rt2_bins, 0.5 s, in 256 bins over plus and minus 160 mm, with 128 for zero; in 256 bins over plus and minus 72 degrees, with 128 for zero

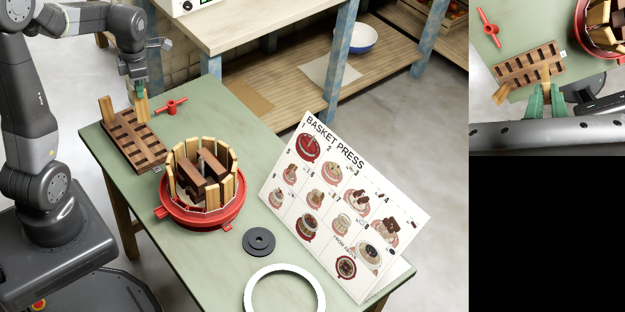R 408 151 269, 0 1 -100, -29 -96 -1, 11. Base. Camera -5 -865 1210, 39 54 -75, 82 -58 1

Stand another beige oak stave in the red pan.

0 114 22 155 128 128 108 255 128 128 128
